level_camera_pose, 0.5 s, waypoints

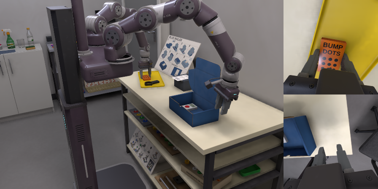R 324 493 963, -8 98 20, 36 21 -91, 30. L 4 615 1777, 0 100 1, 97 0 25, 54. Base. Camera 635, -2 39 92, 100 4 0
R581623491492598520536521409030 L501654694500600501597500525054 B500500500

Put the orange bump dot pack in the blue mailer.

R581623491491598520536522409030 L501643694500600501597500525052
